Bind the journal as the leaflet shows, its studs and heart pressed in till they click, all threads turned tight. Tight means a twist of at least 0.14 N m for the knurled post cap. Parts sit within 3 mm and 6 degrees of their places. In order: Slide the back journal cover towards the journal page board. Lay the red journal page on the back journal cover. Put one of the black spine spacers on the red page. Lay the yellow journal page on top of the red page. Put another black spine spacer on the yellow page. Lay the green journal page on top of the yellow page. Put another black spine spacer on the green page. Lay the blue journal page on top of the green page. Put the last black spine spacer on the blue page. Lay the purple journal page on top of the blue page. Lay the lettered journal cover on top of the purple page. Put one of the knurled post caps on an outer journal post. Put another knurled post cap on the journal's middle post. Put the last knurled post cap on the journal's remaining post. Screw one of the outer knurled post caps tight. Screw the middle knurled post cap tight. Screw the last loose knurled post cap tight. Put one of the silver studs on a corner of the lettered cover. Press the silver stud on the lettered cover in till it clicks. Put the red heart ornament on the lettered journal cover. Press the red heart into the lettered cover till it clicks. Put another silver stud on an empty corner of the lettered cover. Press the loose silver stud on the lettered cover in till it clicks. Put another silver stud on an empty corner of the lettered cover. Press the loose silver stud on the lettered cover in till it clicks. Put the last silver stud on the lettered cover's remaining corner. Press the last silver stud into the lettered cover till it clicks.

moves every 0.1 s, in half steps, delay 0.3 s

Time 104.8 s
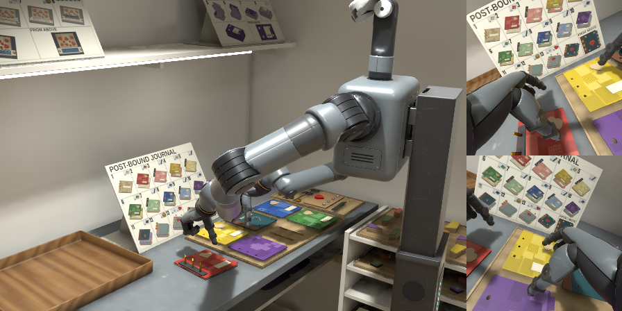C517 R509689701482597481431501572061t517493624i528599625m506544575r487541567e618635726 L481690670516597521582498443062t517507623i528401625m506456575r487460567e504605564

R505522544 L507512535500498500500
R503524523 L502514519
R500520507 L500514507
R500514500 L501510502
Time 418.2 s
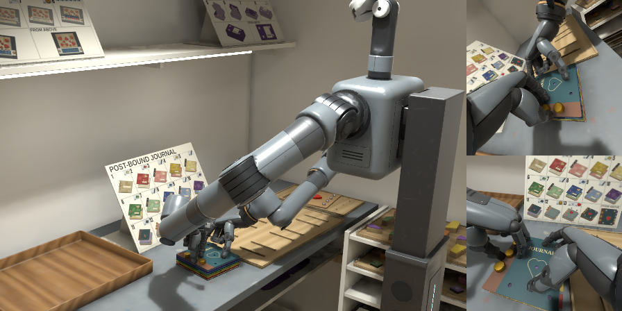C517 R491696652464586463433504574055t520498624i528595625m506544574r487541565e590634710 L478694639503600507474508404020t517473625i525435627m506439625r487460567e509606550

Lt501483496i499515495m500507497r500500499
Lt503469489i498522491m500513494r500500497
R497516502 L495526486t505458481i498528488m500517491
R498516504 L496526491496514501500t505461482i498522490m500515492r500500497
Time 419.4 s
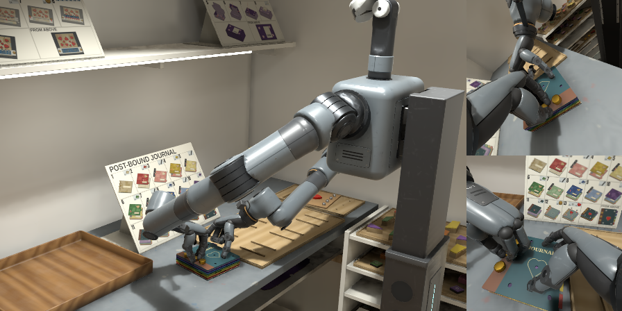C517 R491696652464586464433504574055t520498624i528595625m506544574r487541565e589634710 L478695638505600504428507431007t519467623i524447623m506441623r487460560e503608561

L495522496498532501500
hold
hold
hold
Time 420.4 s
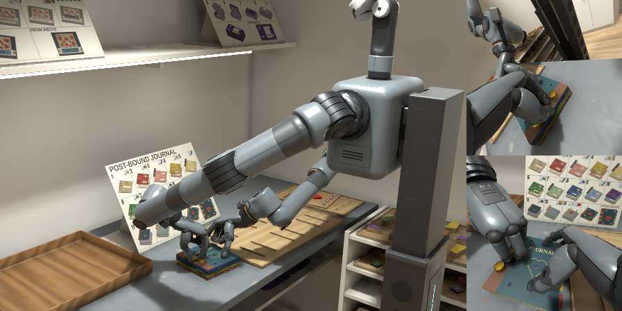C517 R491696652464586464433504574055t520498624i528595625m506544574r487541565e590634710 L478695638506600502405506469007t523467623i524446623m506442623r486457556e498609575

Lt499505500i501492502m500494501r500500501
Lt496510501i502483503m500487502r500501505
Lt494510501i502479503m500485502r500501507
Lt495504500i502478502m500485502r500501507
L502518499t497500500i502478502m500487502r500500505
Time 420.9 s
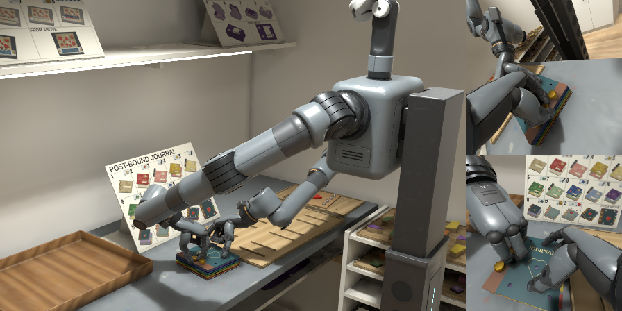C517 R491696652464586464433504574055t520498624i528595625m506544574r487541565e590634710 L478695638506600502405506469011t523470623i524445622m506440623r487458556e498609575

Li502480502m500490502r500500503
L502518499498496501500t499498500i501489502m500494502r500500502
L503516498498468501500i500499502m500501502
L504514499498434501500i500501502
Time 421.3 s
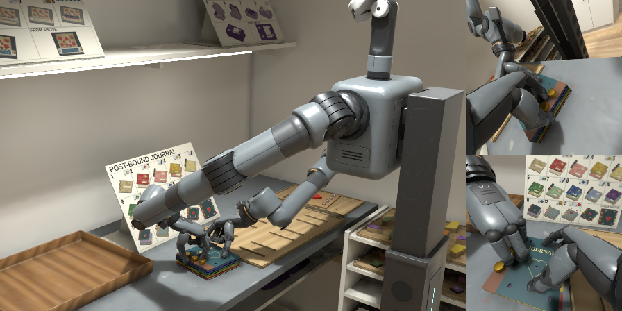C517 R491696652464586464433504574055t520498623i528594625m506544574r487541565e590634710 L477695638506600502405506469033t517478623i526429623m506427623r487460565e498609575

L502514499497416502500i500502501m500503501
L499516498497410502500i500502501m500503501
L496518498498410504500t501495499i500501500m500501500
L496522498498414504500t501486497i500504499m500505499r500500497
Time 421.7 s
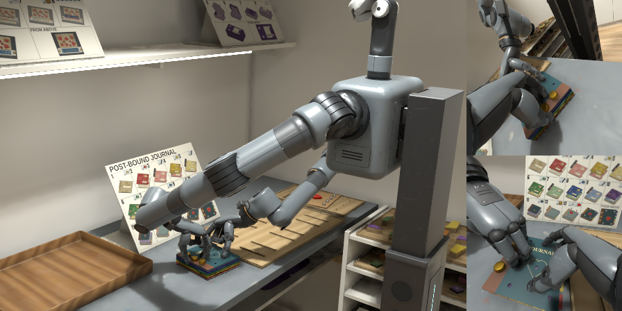C517 R491696652464586464433504574055t520498623i528595625m506544574r487541565e590634710 L478695638506600503420507440031t517476623i526429624m506427624r487460566e502609564

L495522496498444501500t502475493i499508498m500510497
L495520496498478501500t504467487i499513497m500515495r500500497
L496520498t505469486i499514496m500513495r500500497
L498520501498504501500t505471487m500511496r500500497
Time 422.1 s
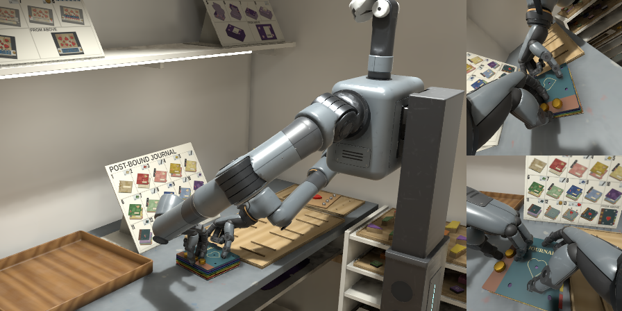C517 R491696652464586464433504574054t520498624i528595625m506544574r487541565e590634710 L478695638502600506470506405020t517469622i525434623m506431623r487460565e508606551

L498520501500526500500r500500497
L498520501500550500500r500500497
L497520500499564498500t505470486i499513497m500515495
L497518500499568498500r500499498
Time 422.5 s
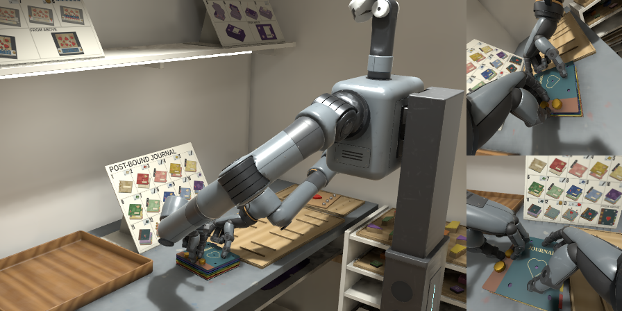C517 R491696652464586464433504574055t520498624i528595625m506544574r487541565e590634710 L478695637502600505471506404012t516465621i525439622m506435622r487460561e508606551

L498518501499568498500
L499520498500568500500
L499520498500570500500t500471486i499512496r500499499
L499520498498566501500t499476490i499509497m500510496
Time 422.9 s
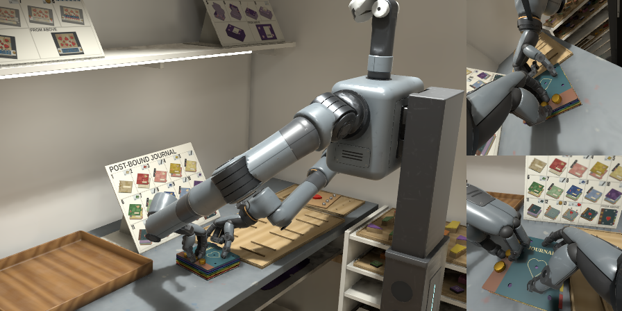C517 R491696652464586464433504575055t520498623i528595625m506544574r487541565e590634710 L477695638504600504432506427008t521463621i525440622m506438623r487459558e502609563

L499518498498546501500t499491497i500503499m500504499
R498516501 Lt498501500i500499500m500499500r500501501
L499518496t497502500i500498500m500498500
Lt497502500i500497501m500497501
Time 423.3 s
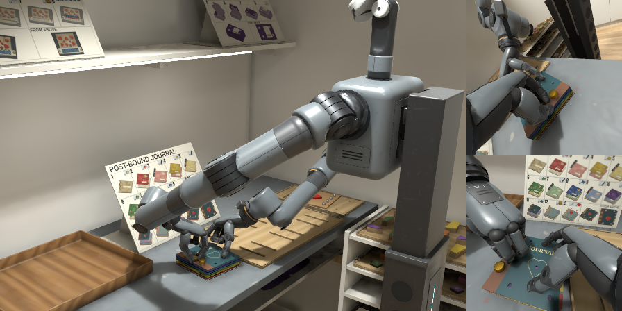C517 R491696652464586464433504575055t520498623i528595625m506544574r487541565e590634710 L477695638506600502407506465006t525462622i525441622m506439622r487458557e498609574

Lt498502500i500496501m500496501
Lt497507500i501492502m500493501r500500501
Lt494511501i501487503m500490502r500501504
Lt493513502i501484504m500488503r500501506
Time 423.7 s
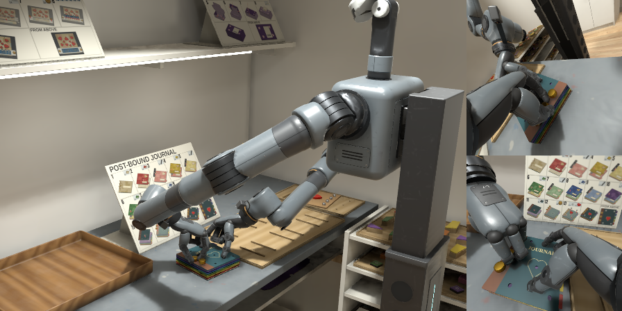C517 R491696652464586464433504575055t520498623i528595625m506544574r487541565e590634710 L477695638505600502405506469010t524465622i525441621m506438622r487459558e498609575

Lt495507501i502482504m500488503r500501506
L502516496497498500500t498501501i502482504m500490504r500500504
L505516496497468500500i502482503
R500516503 L506514498498434501500t500498500i501484503
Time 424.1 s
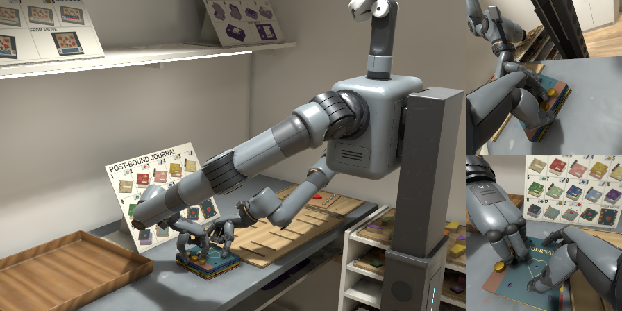C517 R491696652464586464433504575055t520498623i528595625m506544574r487541565e590634710 L477695638505600502405506469026t518477623i525437622m506431622r487460563e498609575

L504516499498418501500i501487502
L502518499498412501500t500499500i501493501m500497502
L500520500497410502500i500497500m500499502
L497522500497414502500t500499500m500500501r500500501
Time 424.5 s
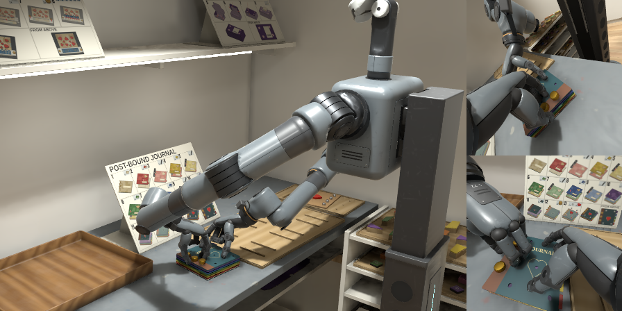C517 R491696652464586464433504574055t520498623i528595625m506544574r487541565e590634710 L478695638505600504425506434036t517476623i526421626m506425625r487460566e502609564

L495524496497444502500t500496500i500499499m500504500
L494522495497478502500i500504499m500505500
Lm500505500
L494522495t500496500i500505500
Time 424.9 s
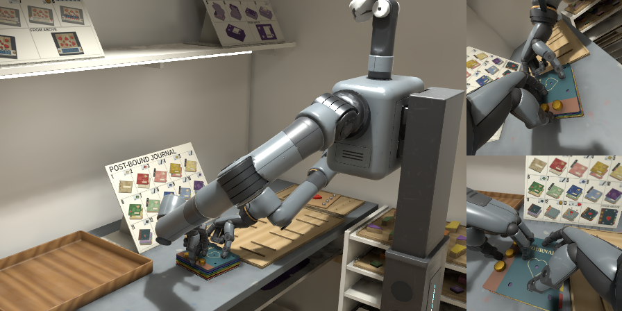C517 R491696652465586463433504574054t520499624i528596625m506544574r487541565e590634710 L479695638503600506469507405037t517475623i527419626m506425624r487460566e508606552

Li500505500m500504501
hold
hold
Lt500495499i499505499m500505500
hold
